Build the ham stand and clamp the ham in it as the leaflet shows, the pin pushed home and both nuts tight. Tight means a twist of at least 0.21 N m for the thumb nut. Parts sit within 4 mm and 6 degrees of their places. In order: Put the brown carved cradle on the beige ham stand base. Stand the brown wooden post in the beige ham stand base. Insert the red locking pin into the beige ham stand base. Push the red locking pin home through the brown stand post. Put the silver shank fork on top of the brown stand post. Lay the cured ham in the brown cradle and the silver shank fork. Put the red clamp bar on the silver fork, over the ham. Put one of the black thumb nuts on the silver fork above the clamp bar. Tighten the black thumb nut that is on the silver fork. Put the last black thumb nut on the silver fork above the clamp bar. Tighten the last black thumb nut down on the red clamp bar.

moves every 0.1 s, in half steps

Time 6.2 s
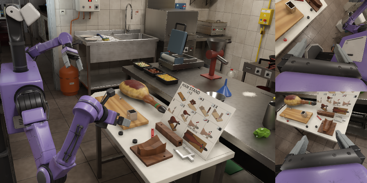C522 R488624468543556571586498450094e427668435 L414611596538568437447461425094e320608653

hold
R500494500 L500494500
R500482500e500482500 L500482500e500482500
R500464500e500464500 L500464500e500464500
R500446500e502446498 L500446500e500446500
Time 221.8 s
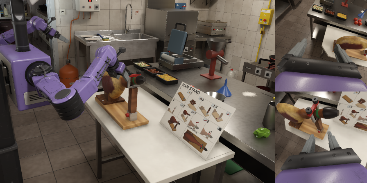C522 R488606549533570563588500453044e447593437 L376588690566558548559500420094e271595635

R516478533486504509500
R533462560473508519500
R544454584463512524500
R551456603454514530500e629438683
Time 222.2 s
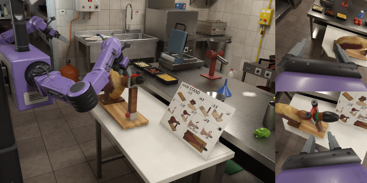C522 R492602556529580553587502450044e461588450 L376588689566558549560500420094e271595635

R550464611450516533500e606428704
R550482615450516533500e575428710
R548498613450516533500
R548518609450516531500
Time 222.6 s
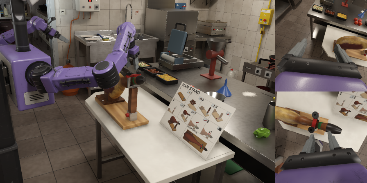C522 R501598573516595528582503442044e475577482 L376588690566558548560500420094e271595635

R547532601452516530500
R540536582461512524500
R531532562471510517500
R520520537484506509500
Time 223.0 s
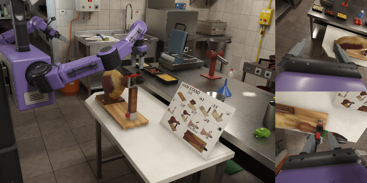C522 R507603588501600504577501436044e474570511 L376588690566558548560500420094e271595635

hold
hold
hold
hold
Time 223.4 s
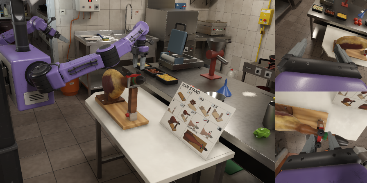C522 R508604590500600500576501435044e472569517 L376588690566558548559500420094e271595635

hold
hold
hold
hold
R500504500
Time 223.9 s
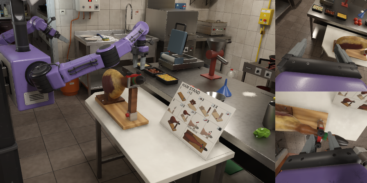C522 R509604590500600501576500435044e472569516 L376588690566558548559500420094e271595635

R500510500
R500518502
R500526502
R500530502
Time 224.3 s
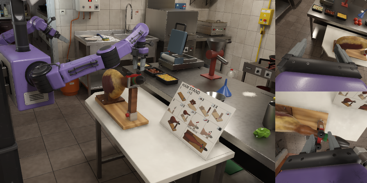C522 R509606590500600501576500435044e473570516 L376588690566558548559500420094e271595635

R500532500
R500528500
R500522500
hold
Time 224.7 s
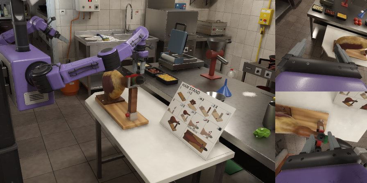C522 R509611590500600501576500435044e474573515 L376588690566558548559500420094e271595635

hold
hold
hold
R500500500498500500460
R500500500498500500460
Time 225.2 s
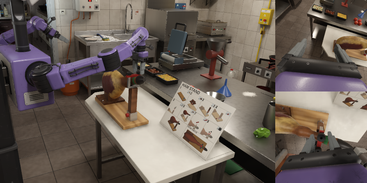C522 R509612590500600501576500435044e474573515 L376588690566558548559500420094e271595635

R500500500500500500460
R500500500500500500490
R500500500500500500490
R500500502500500500490
R498500504
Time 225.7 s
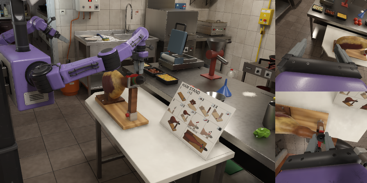C522 R509612590500600500576500435026e474573516 L376588690566558548559500420094e271595635

hold
R496500506
R496500508
R495500510
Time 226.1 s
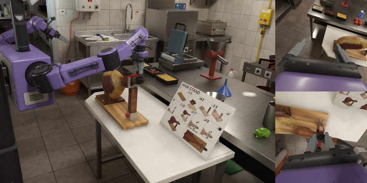C522 R508612590500600499576499435026e473573516 L376588689566558548559500420094e271595635

R495500510
hold
hold
hold
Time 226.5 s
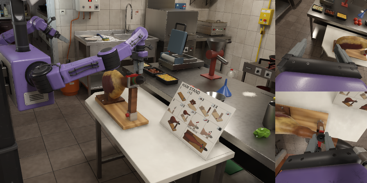C522 R508612591501600499576499435026e473573517 L376588689566558548559500420094e271595635

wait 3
R498500504504500502509
hold
hold
R498500502
hold
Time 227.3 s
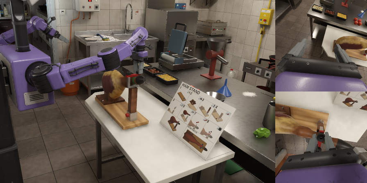C522 R508612591500600500576500436027e473573517 L376588689566558548559500420094e271595635

hold
R500500500
hold
R500500500500502500500
R500500500500502500517
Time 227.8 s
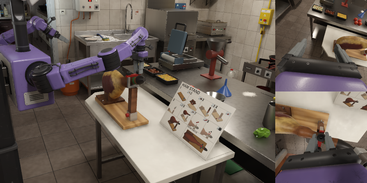C522 R508612591500600500576500436027e474573516 L376588690566558548560500420094e271595635

hold
R500500500500500500500
hold
hold
hold
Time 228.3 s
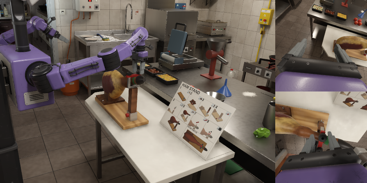C522 R508612591500600500576500435044e474573516 L376588690566558548559500420094e271595635

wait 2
R500490500
R500480500
R500466498
R498458498500496500500
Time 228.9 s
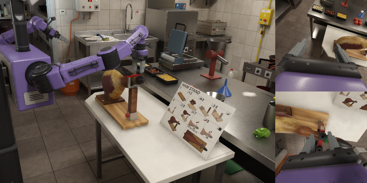C522 R508610591500600500576500435044e473572517 L376588690566558548559500420094e271595635

R498462494500484500500
R499474490500472500500
R499486486500460500500
R499494484500454500503
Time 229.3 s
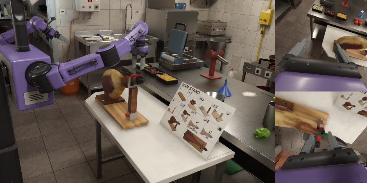C522 R508605590500600500585500447044e472569516 L376588690566558548559500420094e271595635

R497498482500452500500
R497500482500450500500
R497500482500450500500
R497500482500450500500
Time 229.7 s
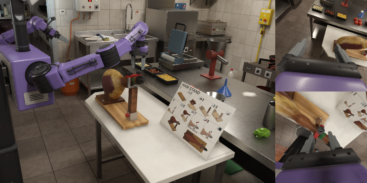C522 R508604587500600500596500472047e473568513 L376588690566558548559500420094e271595635

R497500482500450500500
R497500482500450500500
R497500482500450500503
R497500482498450500500
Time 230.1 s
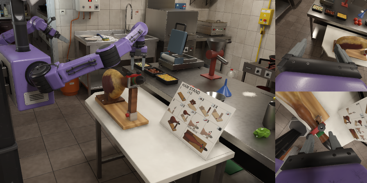C522 R507605584500600500600500496050e473567509 L376588690566558548559500420094e271595635

R497500482498450500500
R497500482498450500500
R497500482500450502500
R497500484500450502500
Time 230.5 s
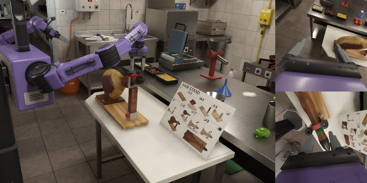C522 R507605582500600500597500524050e473566506 L376588690566558548559500420094e271595635

R499504484500452500500
R499508484500458500500
R499522490500468500500e507516482
R498534494
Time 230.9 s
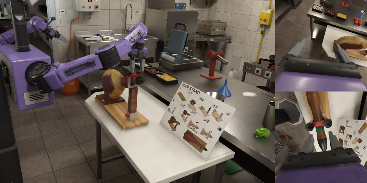C522 R506606579500600500588500548050e474567503 L376588690566558548559500420094e271595635

R498540498
R498536502
R496524506
R496514508
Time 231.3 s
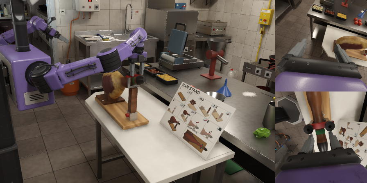C522 R506611579500600500587500549050e475570502 L376588690566558548559500420094e271595635

R493506510
R493502512
R493500512
R493500512
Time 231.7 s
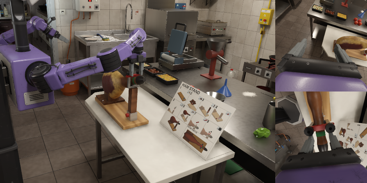C522 R505612581500600500587500549050e475570504 L376588690566558548559500420094e271595635

R493500510
R495500510
R496500508
hold
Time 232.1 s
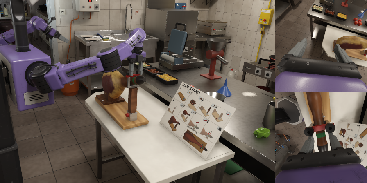C522 R505612582500600500587500549050e475570505 L376588689566558548559500420094e271595635

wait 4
R498500504
hold
hold
R498500502
R500500500
R500500498
R502500496
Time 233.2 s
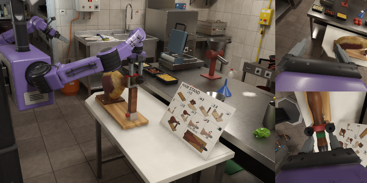C522 R504612582500600500587500549050e475570505 L376588690566558548559500420094e271595635

R502500494
R504500494
R504500492
R504500492
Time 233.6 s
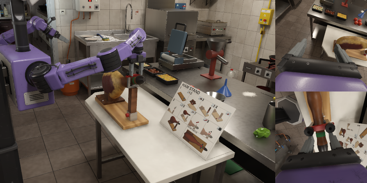C522 R505612581500600500587500549050e475570504 L376588690566558548560500420094e271595635

R505500490
R505500490
R505500490
hold
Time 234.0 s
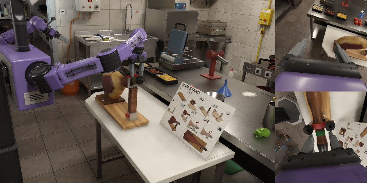C522 R506612580500600500587500549050e475570503 L376588690566558548559500420094e271595635

hold
hold
hold
R500486500
R500472500
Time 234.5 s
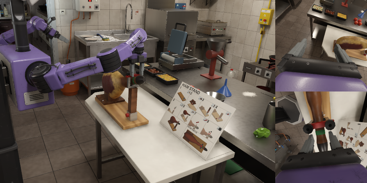C522 R506612579500600500587500549050e475570502 L376588690566558548559500420094e271595635

R500450500
R498434498502502500500
R493428490508510500500
R485432477518520501500
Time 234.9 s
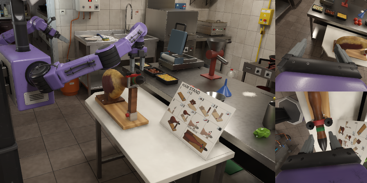C522 R506603579500600501588500548050e473566503 L376588690566558548559500420094e271595635

R476446459532536502500
R467460442544550500500
R459476432552560501500
R458490426558566501500
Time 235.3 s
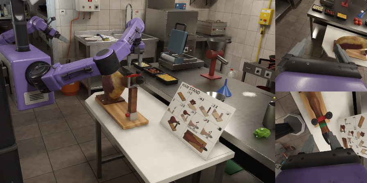C522 R502596573502598517595493530050e474570485 L376588690566558548559500420094e271595635

R456508422560570503500
R456522420562572503500
R454538418562572503500
R456550418562570503500
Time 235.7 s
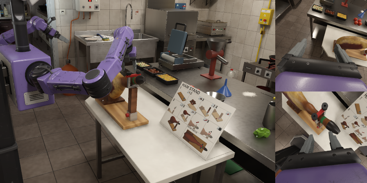C522 R496597561514588545599490490050e466584458 L376588690566558548559500420094e271595635

R460552428554560503500
R467546444542548502500
R478530467526530501500
hold
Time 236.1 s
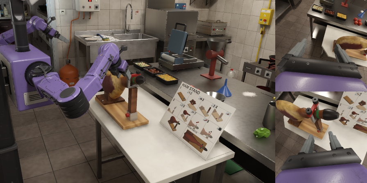C522 R489606549532572562589499455050e449592439 L376588689566558548559500420094e271595635

R496506496506506502500
hold
hold
hold
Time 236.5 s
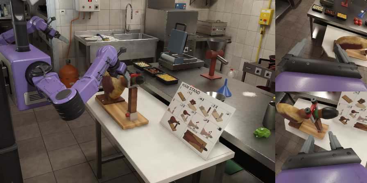C522 R489606549533570563588501453050e447593438 L376588690566558548559500420094e271595635

R500500500
hold
hold
hold
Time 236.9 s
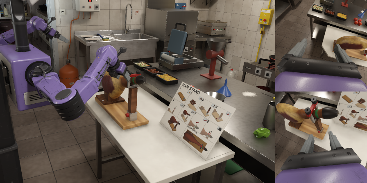C522 R489606549533570563588501453050e448593438 L376588690566558548559500420094e271595635

hold
hold
hold
hold
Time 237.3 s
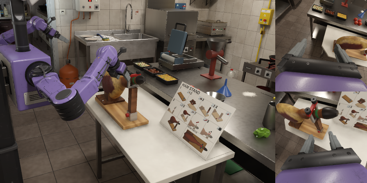C522 R489606549533570563588501453050e448593438 L376588690566558548559500420094e271595635

hold
hold
hold
hold
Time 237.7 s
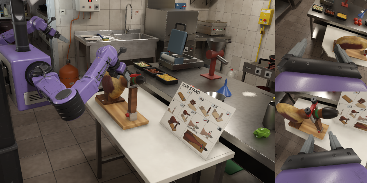C522 R489606549533571563588501453050e448593438 L376588690566558548559500420094e271595635

done
